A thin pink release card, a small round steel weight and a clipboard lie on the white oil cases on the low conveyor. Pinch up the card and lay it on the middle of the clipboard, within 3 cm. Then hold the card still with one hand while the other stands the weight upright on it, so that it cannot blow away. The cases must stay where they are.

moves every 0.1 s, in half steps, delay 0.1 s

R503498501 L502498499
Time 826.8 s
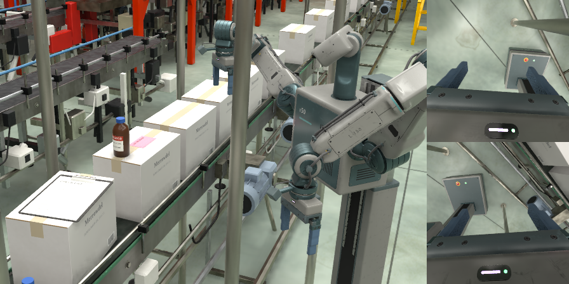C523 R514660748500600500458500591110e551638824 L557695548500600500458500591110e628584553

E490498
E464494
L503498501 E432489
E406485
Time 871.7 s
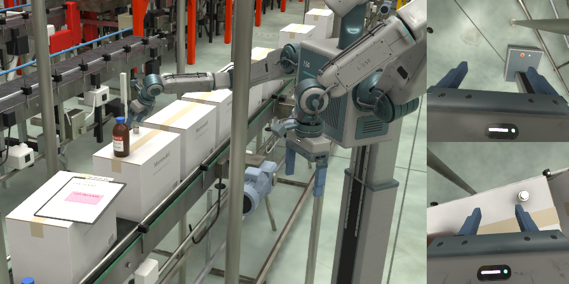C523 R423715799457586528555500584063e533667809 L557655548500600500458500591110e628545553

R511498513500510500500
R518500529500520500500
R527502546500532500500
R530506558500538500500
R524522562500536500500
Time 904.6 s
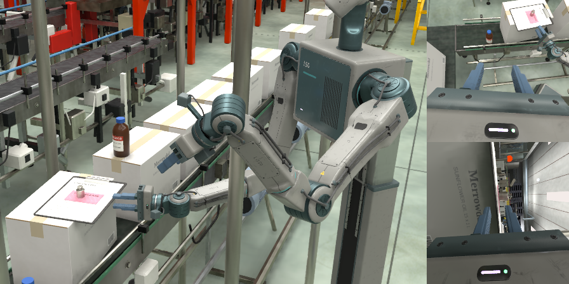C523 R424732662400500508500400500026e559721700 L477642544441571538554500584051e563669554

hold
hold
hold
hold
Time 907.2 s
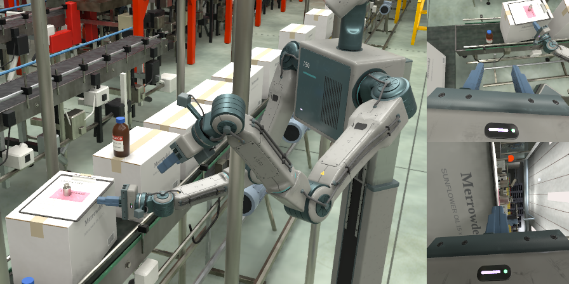C523 R410732663400500508500400500000e544717700 L476642544441571538554500584051e563669554

R557482490500500500540
R561478488500500500540
R561478488500500500540
R555482488500500500540
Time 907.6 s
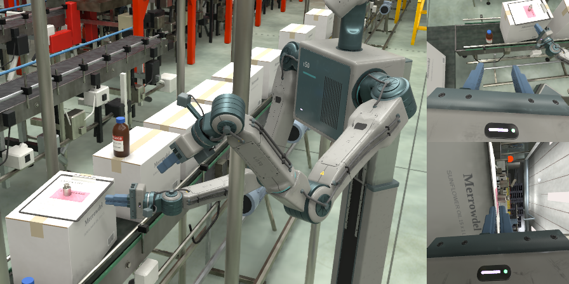C523 R418730661400501508499400500017e553719699 L477642544441571538554500584051e563669554

R547484491500500502522
R532488496
hold
hold
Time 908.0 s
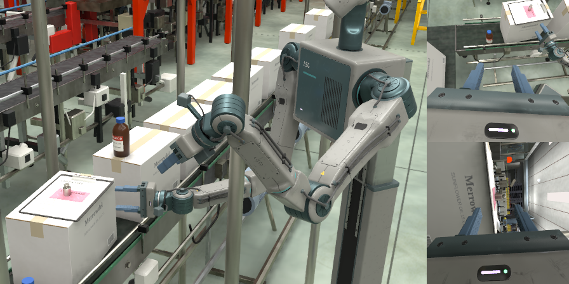C523 R426727659400500508500400500060e561720698 L477642544441571538554500584051e563669554

hold
hold
hold
hold
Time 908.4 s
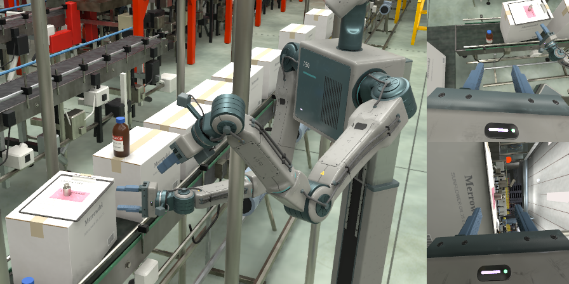C523 R427727659400500508500400500060e562720698 L476642544441571538554500584051e563669554

hold
hold
hold
hold
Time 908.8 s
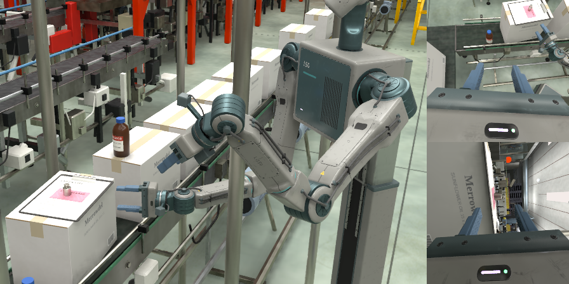C523 R427727659400500508500400500060e562720698 L477642544441571538554500584051e563669554

done
